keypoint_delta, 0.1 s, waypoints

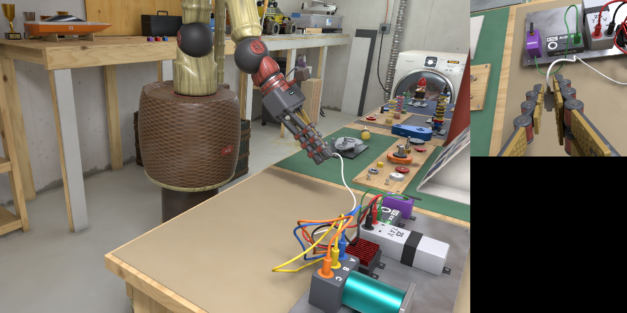R 212 283 805, 61 72 -33, -59 14 -80, 13. Base. Camera 418, 1 35 94, 100 -4 0

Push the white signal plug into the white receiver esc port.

R573532466527420438541412458 B500501500
